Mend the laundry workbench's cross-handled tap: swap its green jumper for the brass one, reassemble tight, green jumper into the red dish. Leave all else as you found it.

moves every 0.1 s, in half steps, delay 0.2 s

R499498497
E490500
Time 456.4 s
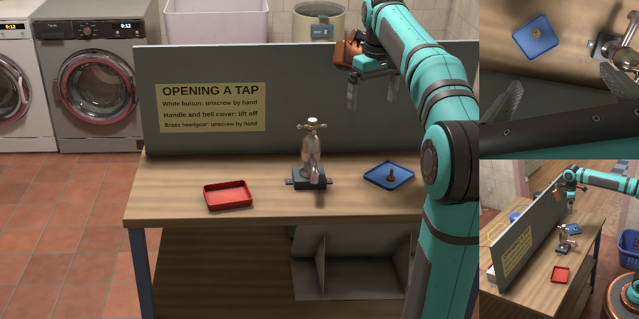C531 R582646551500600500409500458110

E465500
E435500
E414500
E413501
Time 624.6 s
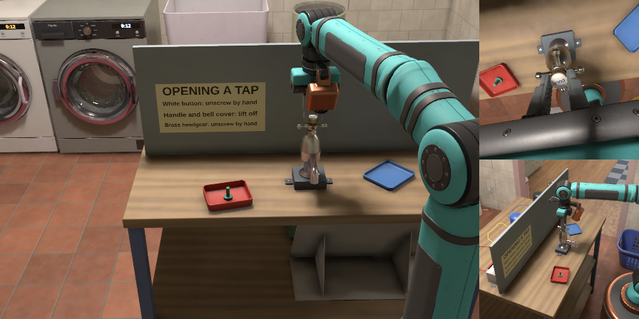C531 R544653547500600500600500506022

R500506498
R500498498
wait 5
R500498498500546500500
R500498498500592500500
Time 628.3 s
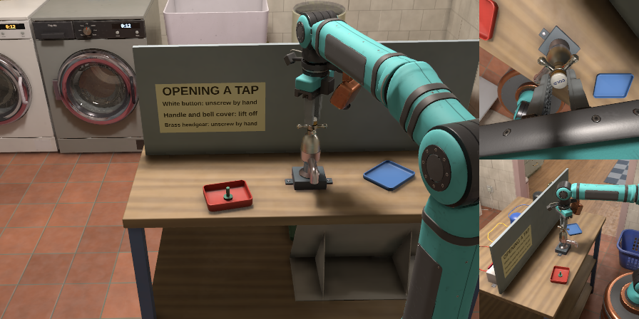C531 R544654547500600500567500574022

R501500498500518500500
hold
hold
hold
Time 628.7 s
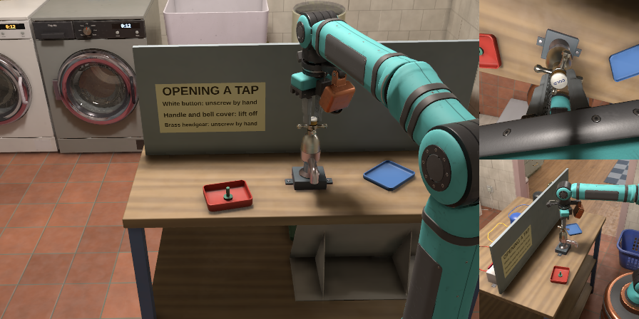C531 R544654547500600500587500549022

R499500497500454500520
R499500497500406500500
R499500497500372500500
R501498499501360499500
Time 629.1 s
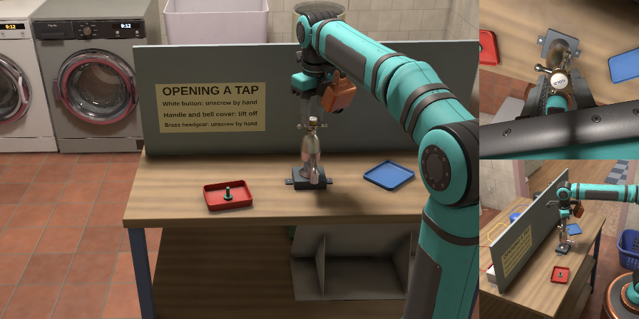C531 R544655547500600500580500560042

R502496499502358499500
R501496497502358499500
R501496496500358500500
R500498496500358500500
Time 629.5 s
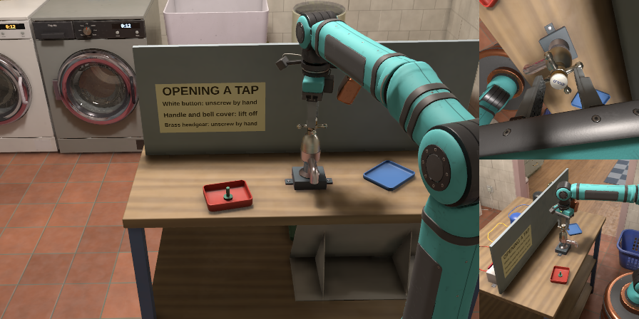C531 R544655547500600500512500599042

R500498498500358500500
R501498498500358500500
R501498498500358500500
R500498497501360501500
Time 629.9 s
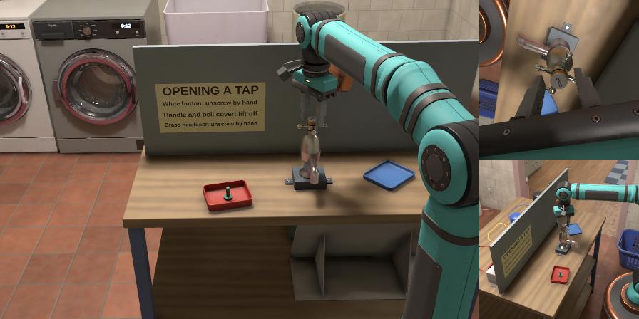C531 R544655546500600500435500576042

R501498497501360502500
R501496497501358502500
R502496498500358500500
R500498498500358500500
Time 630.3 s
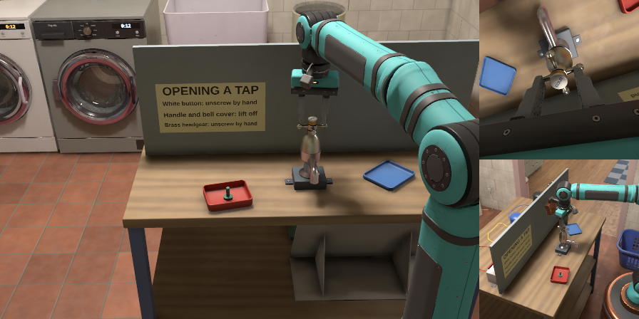C531 R544655546500600500400500503042

R501498498500358500500
R501498498500358500500
R501498498500358500500
R499498498500358500500
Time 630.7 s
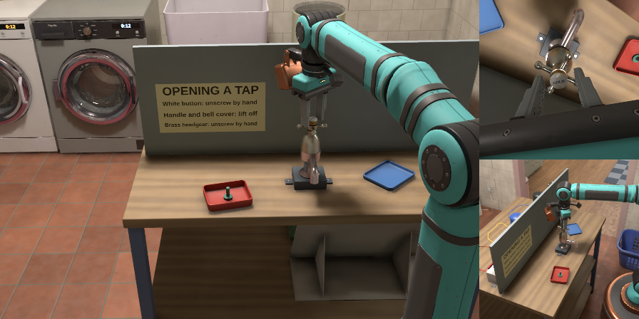C531 R544655546500600500430500428042

R499498498500358500500
R500498498500358500500
R502496498500358500500
R500496498500358500500
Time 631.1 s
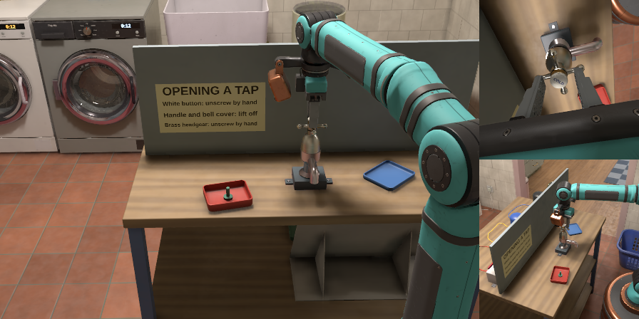C531 R544655546500600500506500400042

R501496498500358500500
R501498498500358500500
R501498499500360500500
R501498497500366500500
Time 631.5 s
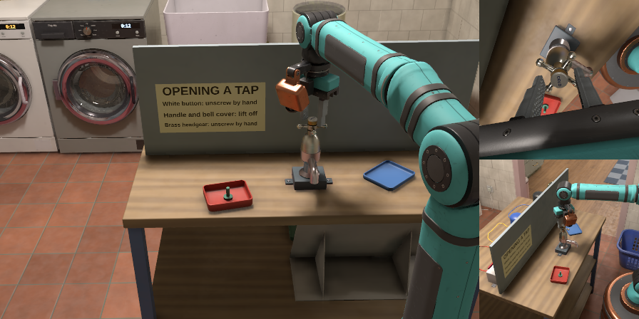C531 R544654546500600501571500430042

R499498498499404498500
R500498498500456498471
R500498498500528500500
R500498498500586500500
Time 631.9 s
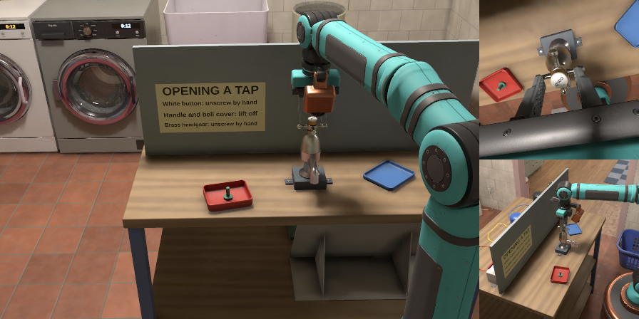C531 R544654546500600500600500502040

R500498498500624500500
R500498498500638500500
R499498498500642500500
R501498497500642500500
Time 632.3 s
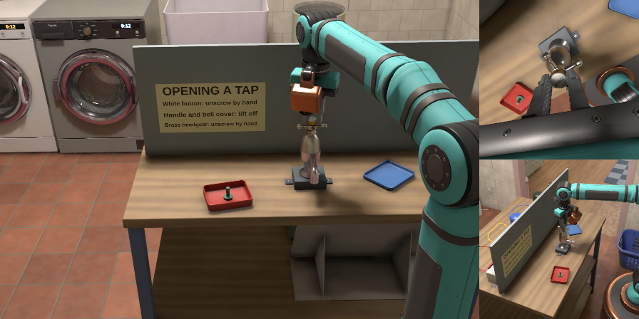C531 R544655547500600500590500456023

R500498497500642500500
R499498497500642500500
R499498497500642500500
R500498498500642500500
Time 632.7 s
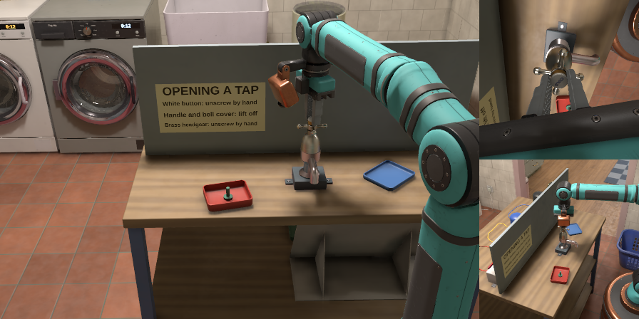C531 R544655547500600500528500404023

R500498498500642500500
R500498498500642500500
R499498498500642500500
R499498498500642500500
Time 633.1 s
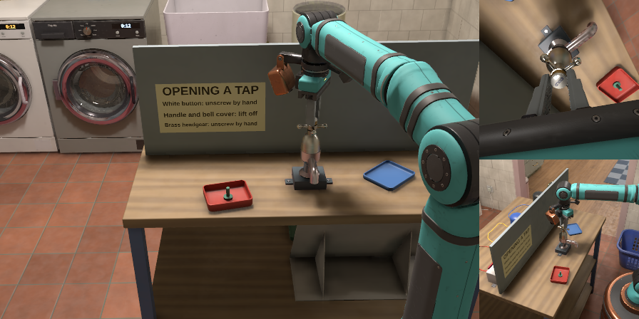C531 R544655546500600500448500415023

R500498497502642501500
R499498497502642501500
R501498498502642501500
R500498498500642500500
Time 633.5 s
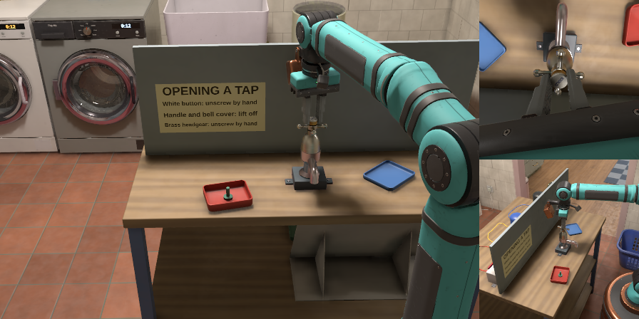C531 R544655546500600500402500481023

R500498498500642500500
R499498498500642500500
R499498498500642500500
R500498497500642500500
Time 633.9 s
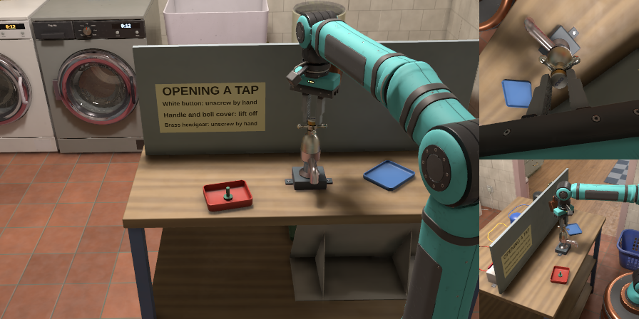C531 R544655546500600500420500560023

R501498498500642500500
R501498498500642500500
R500498498500642500500
R500498498500642500500
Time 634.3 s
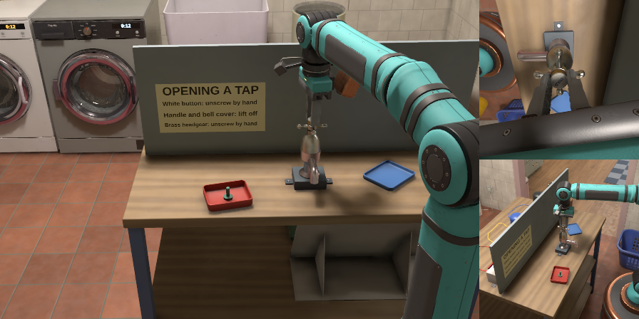C531 R544655546500600500480500598023

R500498498500642500500
R499498498500634500500
R500498497500596500500
hold
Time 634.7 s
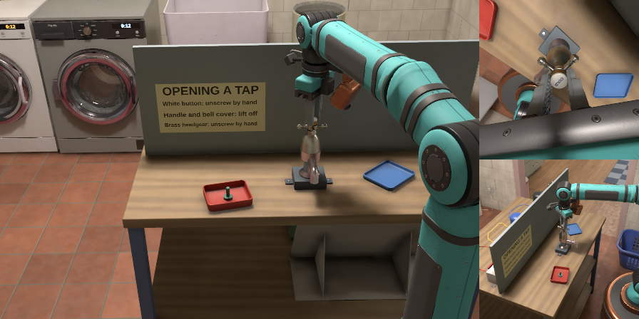C531 R544655547500600500567500574023

R499498497500518500500
hold
hold
hold
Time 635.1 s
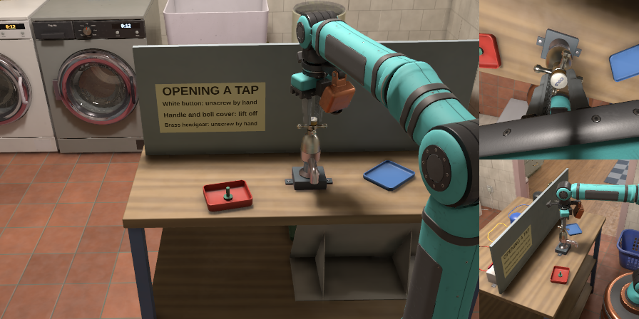C531 R544655547500600500587500549023

R501498498500454500520
R501498498500408500500
R501498498500372500500
R500498497500362500500
R500498497502358499500
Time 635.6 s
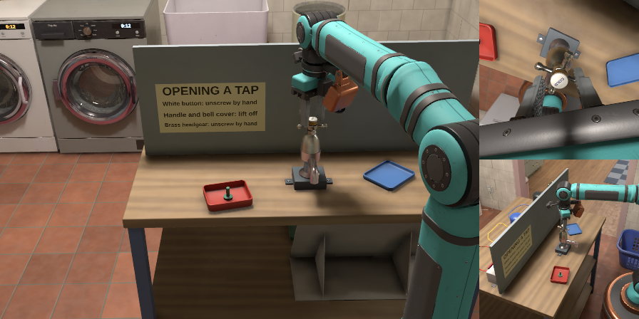C531 R544655547500600500575500567043

R499498498502358499500
R500496498502358500500
R500498498500358500500
R500498498500358500500
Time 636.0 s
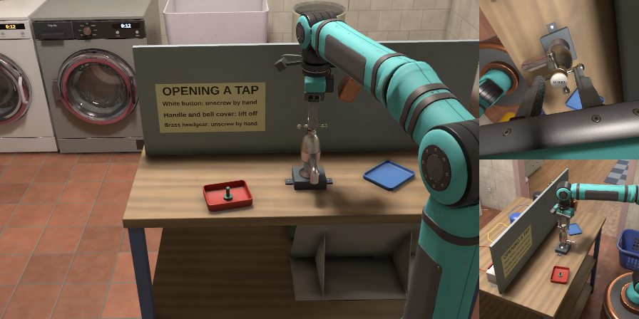C531 R544655546500600500502500600043

R501498498500358500500
R501498498500358500500
R500496497500358500500
R501498497501358502500
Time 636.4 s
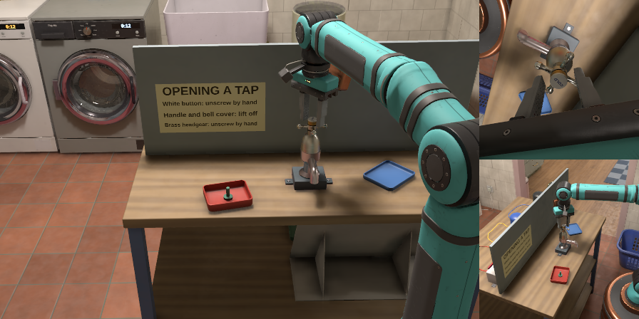C531 R544655547500600500427500569043

R501498497501358502500
R502498498500358500500
R500498498500358500500
R501498498500360500500
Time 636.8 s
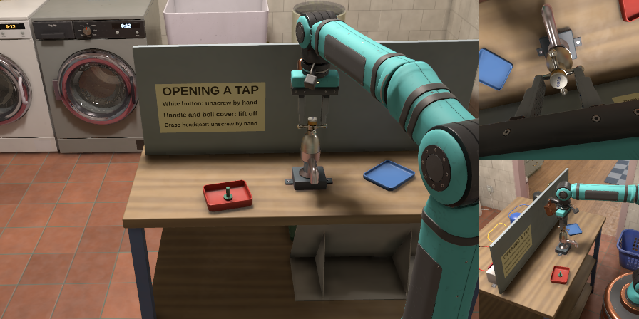C531 R544655546500600500400500492043

R501498498500360500500
R501496498500358500500
R500496497500358500500
R501498497500358500500
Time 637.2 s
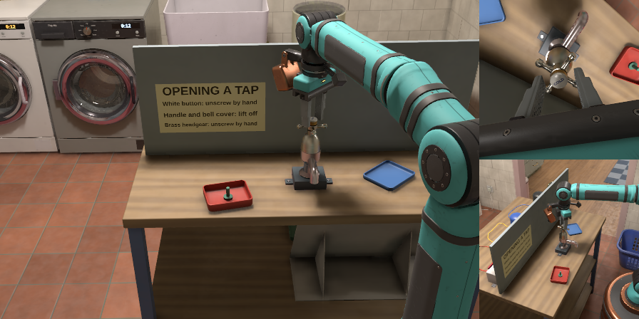C531 R544655547500600500430500428043

R500498498500358500500
R500498498500358500500
R500498498500358500500
R501498498500358500500
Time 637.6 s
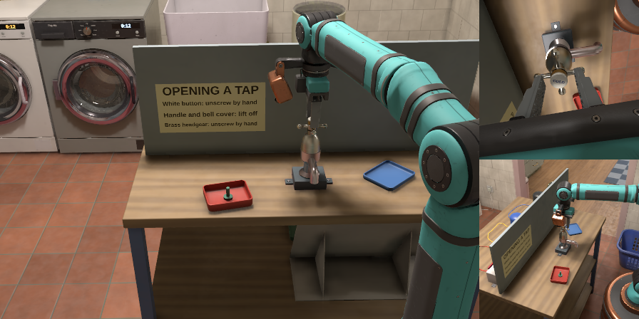C531 R544655546500600500517500401043

R501498498500358500500
R501498499499358499500
R501498497499366498500
R499498498500404500500
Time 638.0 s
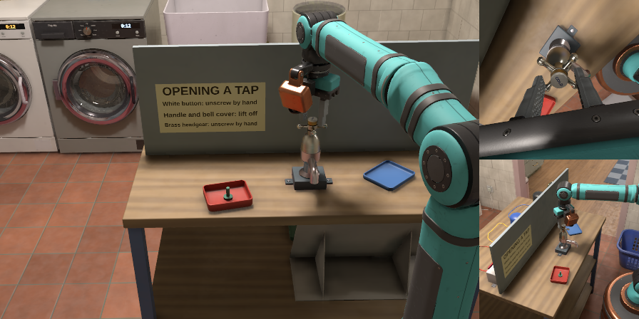C531 R544655546500600501578501438043

R500498498500456500471
R500498498500528500500
R500498498500588500500
R500498498500624500500
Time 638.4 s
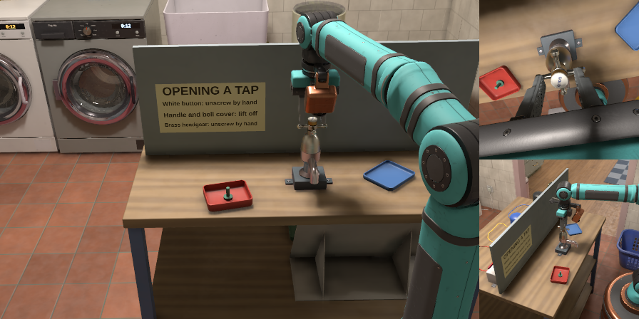C531 R544655546500600500600500504032

R500498498500638500500
R499498498500640500500
R501498497500642500500
R500498497500642500500
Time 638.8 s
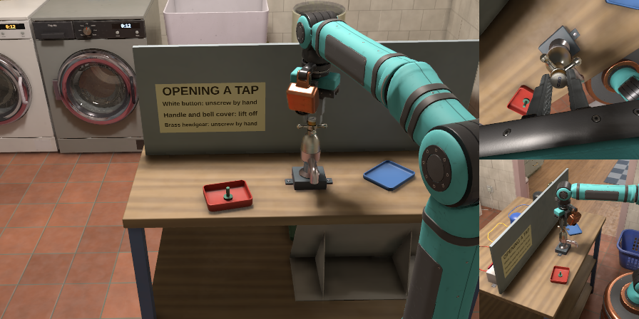C531 R544655547500600500585500447022

R499498497500642500500
R501498498500642500500
R500498498500642500500
R500498498500642502500
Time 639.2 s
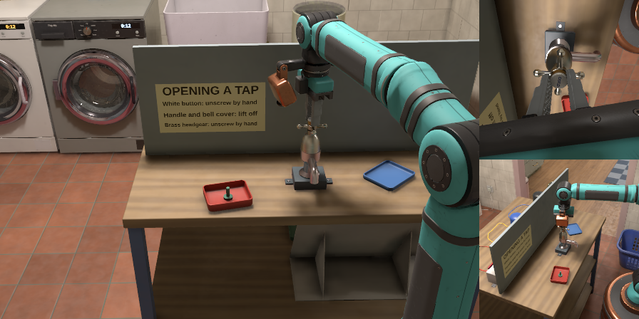C531 R544655547500600500518500402022

R500498498500642502500
R499498498500642500500
R499498498500642500500
R500498497500642500500
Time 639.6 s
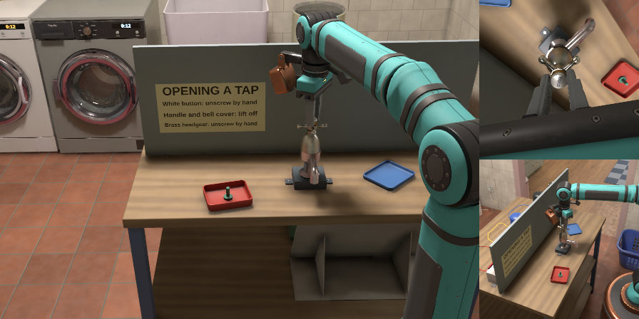C531 R544655546500600500448500414022

R499498497500642500500
R501498498500642500500
R500498498500642500500
R500498498500642500500
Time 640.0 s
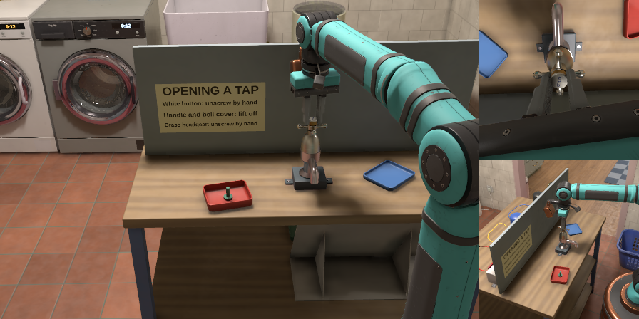C531 R544655546500600500400500491022

R499498498500642500500
R499498498500642500500
R500498497500642500500
R500498497500642500500
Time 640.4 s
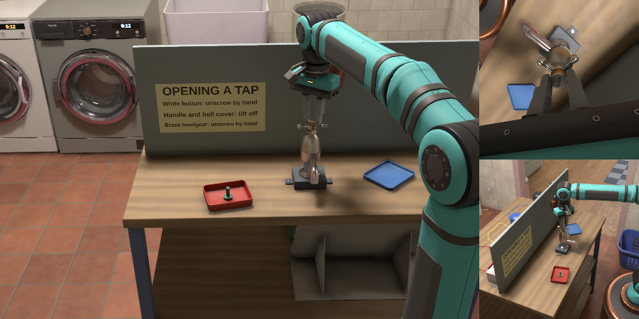C531 R544655546500600500426500568022

R501498498500642500500
R500498498500642500500
R500498498500642500500
R500498498500642500500
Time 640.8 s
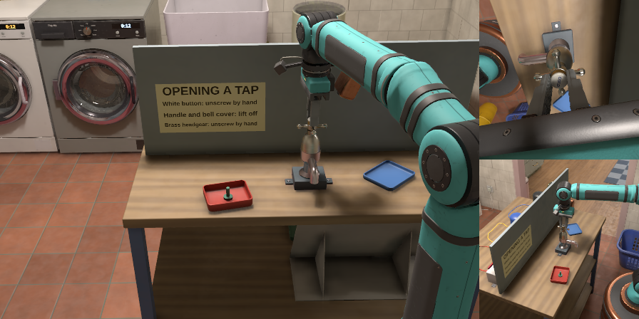C531 R544655546500600500501500600022

R499498498500634500500
R500498497500596500500
hold
R499498497500518500500
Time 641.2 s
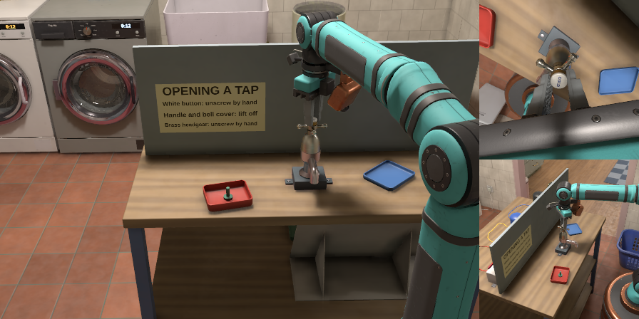C531 R544655546500600500574500567022

hold
hold
hold
R501498498500454500520
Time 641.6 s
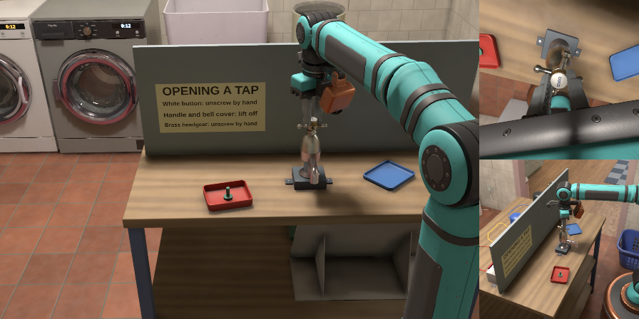C531 R544655546500600500587500549022

R501498498500408500500
R501498498500372500500
R500498497500362500500
R500498497500360500500
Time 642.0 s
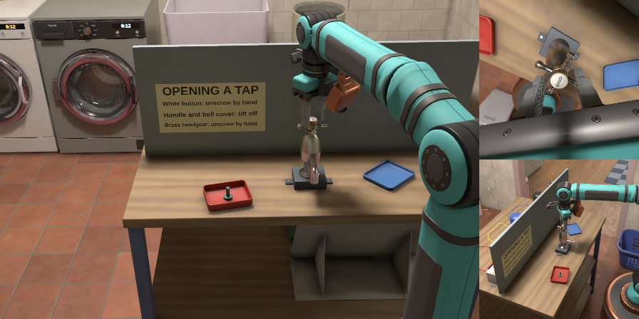C531 R544655547500600500568500574042

R499498498502358499500
R500498498502358500500
R500496498502358500500
R500496498500358500500
